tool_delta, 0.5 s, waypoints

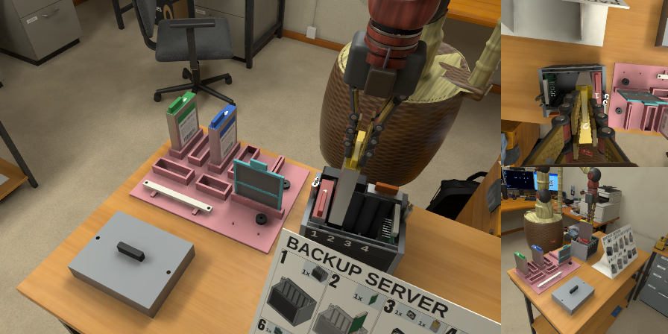R 179 408 435, 0 100 -1, -95 0 32, 9. Camera 737, 1 72 69, 100 -2 0

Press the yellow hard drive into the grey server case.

R499500514500500500491
